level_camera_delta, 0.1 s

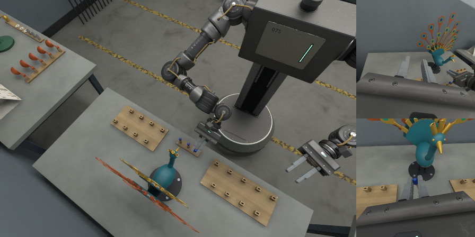R 46 870 263, -56 48 -67, -82 -22 53, 13. L 357 684 120, -83 20 -53, -54 0 84, 30. Base. Camera 1031, -3 90 44, 100 4 0

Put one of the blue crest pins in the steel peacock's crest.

R487454476508501513496 L500500500 B500500500
